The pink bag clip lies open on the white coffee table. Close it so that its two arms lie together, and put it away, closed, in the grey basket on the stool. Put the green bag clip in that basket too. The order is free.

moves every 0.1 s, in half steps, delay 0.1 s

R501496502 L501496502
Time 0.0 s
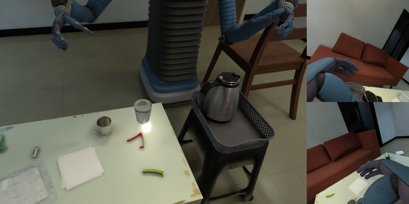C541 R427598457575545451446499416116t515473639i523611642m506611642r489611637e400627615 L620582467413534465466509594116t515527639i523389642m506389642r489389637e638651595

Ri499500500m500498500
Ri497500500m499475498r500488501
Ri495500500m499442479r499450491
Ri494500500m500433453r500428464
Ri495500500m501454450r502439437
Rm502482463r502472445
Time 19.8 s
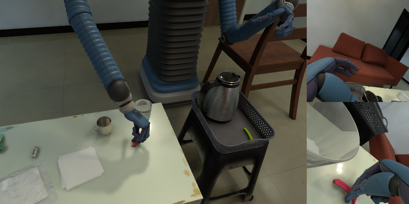C541 R489682392487596476593504465002t516528645i516552640m506537577r491532564e420558495 L620583467413534465466509594116t515527639i523389642m506389642r489389637e638651595

Rt499500500r500501498
R501496502501500502500m500498497r500501501
Rt499500500m500497498r500500503
Rm500497500r500499504
Rt499506500i500495499
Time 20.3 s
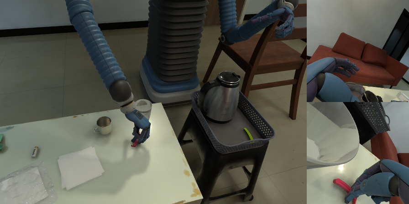C541 R489682392484596477593507464003t516527645i516553641m506537575r491534562e422556494 L620583467413534465466509594116t515527639i523389642m506389642r489389637e638651595

R501496502t499513499i501489496m501499497r500500499
Rt500518499i502486494m501500496r500501497
Rr500501497
Rt500517499i502486494m500500496r500501497
Rr500501497
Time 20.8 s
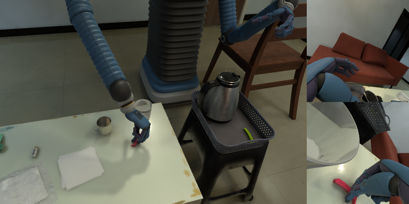C541 R489682392484596477593507464000t516529645i516551641m506537574r491534562e422556494 L620583467413534465466509594116t515527639i523389642m506389642r489389637e638651595

Rr500501497
Rm500500496r500501497
hold
R510478503500498500500
R522452502500494500500m501500496r500501500
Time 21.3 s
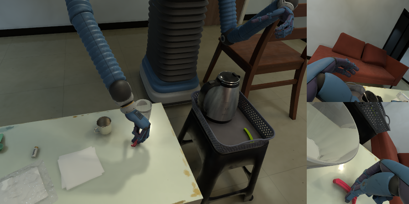C541 R489682392484596477593507464001t516529645i516551641m506537572r491535558e422556494 L620583467413534465466509594116t515527639i523389642m506389642r489389637e638651595

R536424499500488500500e502468493
R546408502500482500500e502466493
R554402501500478500500e502474495
R558404501502474499500e510482492
R567412502502472499500
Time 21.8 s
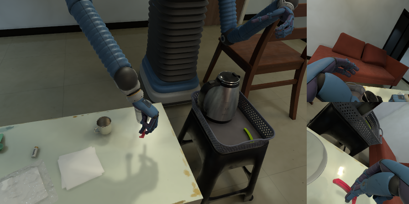C541 R498663392487596475597507476000t516529645i516551641m507538571r491536558e420547493 L620582467413534465466509594116t515527639i523389642m506389642r489389637e638651595

R575416499502472499500
R584428500503472501500
R590436499503472501500e555494470
R596446499500472500500e564498466
R601456500500472500500e571508468
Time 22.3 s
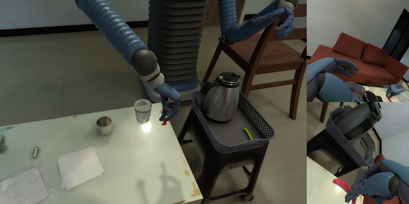C541 R519644391494596474600507502000t516529645i516551641m507538571r491536558e428543488 L620583467413534465466509594116t515527639i523389642m506389642r489389637e638651595

R603470501502470499500e581518466
R605480500502470499500e592520466
R607490499502472499500e599526468
R608490497500474500500e605526472
R607498499501474502500e611530476
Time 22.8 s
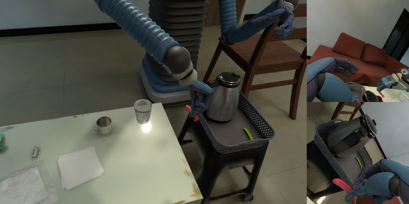C541 R547637390501597475596506529000t516529645i516551641m507538571r491536558e448545480 L620582467413534465466509594116t515527639i523389642m506389642r489389637e638651595

R607500499499474503500e617530480
R603516501500476500500e621536485
R596534499500478500500
R577560500500486500500t501516499i501485493m500500496
R554576501498494501500
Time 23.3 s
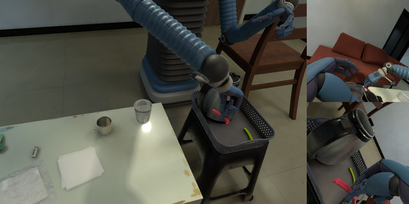C541 R575642389506597476586506550000t516529645i516551641m507538571r491536558e477553475 L620583467413534465466509594116t515527639i523389642m506389642r489389637e638651595

R529582502e576560513
R514578503e564554516
R504564500e553550516
R503556501e550546517
R503542501
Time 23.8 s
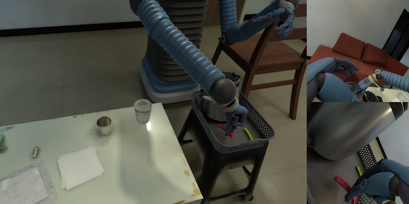C541 R583661389507597477585507553000t517529645i515551641m506538569r491536558e494566478 L620582467413534465466509594116t515527639i523389642m506389642r489389637e638651595

R503530503t499515499i502486494
R499516503t500507500i501494498m500500499
R499508503t500499500i501500500m500500499
Ri500501500m500500499
Rt500499500m500500499
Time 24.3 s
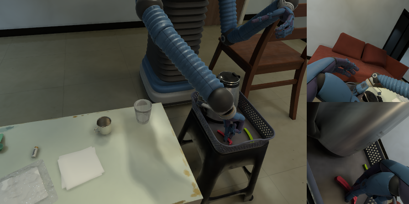C541 R584671389507597476585507552001t517529645i515552641m506538569r491536558e499572480 L620582467413534465466509594116t515527639i523389642m506389642r489389637e638651595

Rt500499500i500500499
Rt500498500i500501499
Rt500495501i500504500
Rt499494500
Rt499494500
Rt499494500
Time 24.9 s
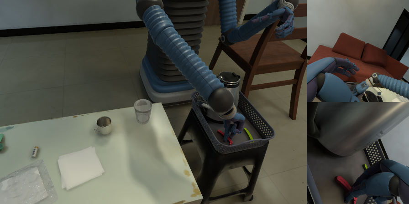C541 R584671389507597476585507552006t518526645i515557641m506537569r491536558e499572480 L620583467413534465466509594116t515527639i523389642m506389642r489389637e638651595

R497476503i500499500
R497448503t499496500i500501500m500500501r500500501
R498416501t499494499i500507500m500497504r500498505e475456484
R499398503t498492499i500511501m500499505r500498506e472444483
R498388501t498490499i500513501m500498509r500498507e473442485
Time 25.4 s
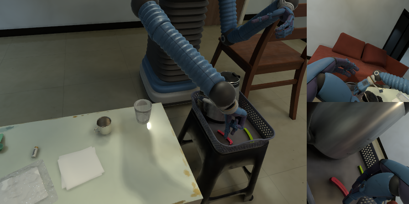C541 R584662389507597476585507552013t517519645i515559641m506537570r491536559e493566478 L620583467413534465466509594116t515527639i523389642m506389642r489389637e638651595

R496390501t498492499i500510501r500498506e474446489
R486392503t499496499m501498505r500498505e470448488
R474394504i500503500m500500503r500498504e460448492
R460406501e455456496
R449426502e454466498
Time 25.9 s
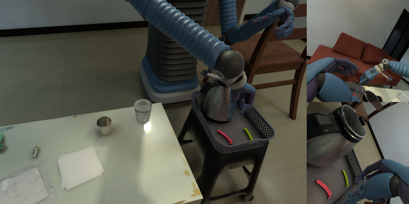C541 R582636389506597475585508552029t516509644i515573642m506535577r491532568e480548474 L620583467413534465466509594116t515527639i523389642m506389642r489389637e638651595

R448446503
R451454502
R467472504
R486486503
R499496503
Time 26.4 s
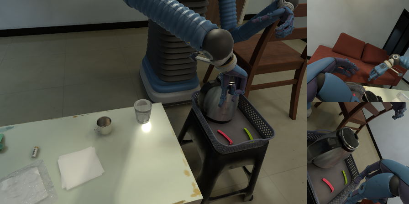C541 R569620389507597476585507552029t516510644i515574642m506535578r491531570e467541475 L620582467413534465466509594116t515527639i523389642m506389642r489389637e638651595

hold
hold
hold
hold
hold
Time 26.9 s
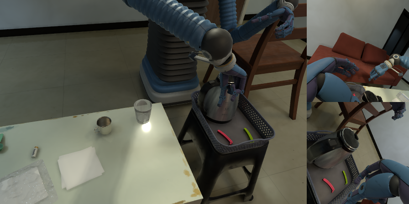C541 R569620389507597476585507552029t516510644i515574642m506535578r491531570e467541475 L620583467413534465466509594116t515527639i523389642m506389642r489389637e638651595

R501496502
hold
hold
hold
hold
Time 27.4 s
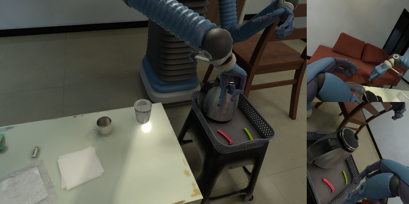C541 R569620389507597476585507552029t516510644i515574642m506535578r491531570e467541475 L620583467413534465466509594116t515527639i523389642m506389642r489389637e638651595

done
